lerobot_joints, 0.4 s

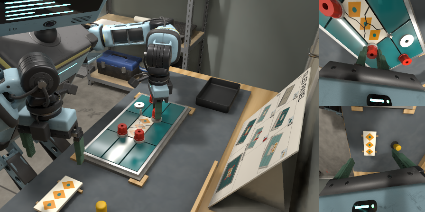R joints 147 62 -85 109 111 -111 126, 441 -325 167, 1 0 -100, 96 27 1, 110. L joints 133 23 -88 95 -80 96 -70, 509 74 65, 0 0 -100, -61 79 0, 28. Torso joints 325. Base. Camera 873 -708 666, -34 76 -55, 90 44 4
{"right_j1.pos": 146.7, "right_j2.pos": 61.9, "right_j3.pos": -84.5, "right_j4.pos": 109.5, "right_j5.pos": 110.6, "right_j6.pos": -110.5, "right_j7.pos": 126.1, "right_grip.pos": 100, "left_j1.pos": 133.2, "left_j2.pos": 23.3, "left_j3.pos": -87.7, "left_j4.pos": 95.0, "left_j5.pos": -79.5, "left_j6.pos": 95.6, "left_j7.pos": -70.1, "left_grip.pos": 25, "t1.pos": 325.2, "forward.pos": 0.0, "left.pos": 0.0, "turn_left.pos": 0.0}

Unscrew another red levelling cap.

{"right_j1.pos": 146.5, "right_j2.pos": 62.0, "right_j3.pos": -84.6, "right_j4.pos": 109.5, "right_j5.pos": 110.4, "right_j6.pos": -110.4, "right_j7.pos": 126.0, "right_grip.pos": 100, "left_j1.pos": 136.0, "left_j2.pos": 23.1, "left_j3.pos": -91.4, "left_j4.pos": 94.9, "left_j5.pos": -77.2, "left_j6.pos": 92.8, "left_j7.pos": -15.2, "left_grip.pos": 0, "t1.pos": 326.2, "forward.pos": 0.0, "left.pos": 0.0, "turn_left.pos": 0.0}
